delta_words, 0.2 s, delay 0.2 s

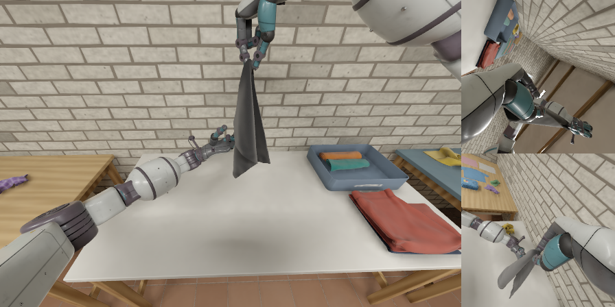R 54 73 477, -4 100 0, -72 -3 69, 0, tips 22 48 152, 25 70 154, 9 56 81. L -4 317 555, 35 -89 -31, -93 -28 -24, 13, tips 21 -35 153, 23 -81 155, 9 -54 93. Base. Head 0 38. Camera 1502, 0 62 79, 100 0 0

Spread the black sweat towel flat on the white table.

R right 0t500502499i500498499m500500500 L right 11 up 6 near 15t500500500i500500500 B500500500
